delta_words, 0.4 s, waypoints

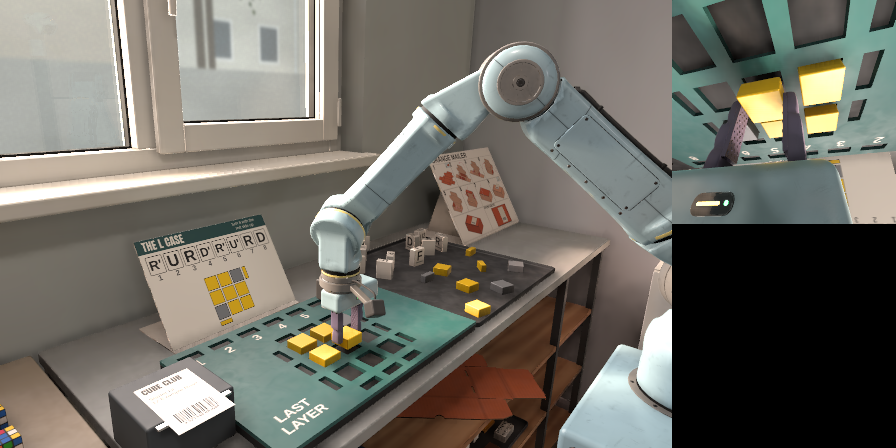R 11 394 728, 0 100 0, -68 0 -73, 37. Camera 445, 0 26 96, 100 -1 0

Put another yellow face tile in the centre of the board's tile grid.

R down 12 close 37
